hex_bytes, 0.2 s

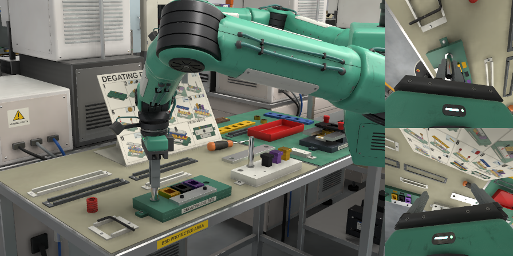R -39 278 1535, 1 100 0, 28 0 96, 110. L -86 443 1116, 0 100 0, -23 0 97, 15. Base. Camera 522, 0 27 96, 100 -1 0

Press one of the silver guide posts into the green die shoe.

7FB7FF7FC8008008000007FD7F984A800800800FFF800800800
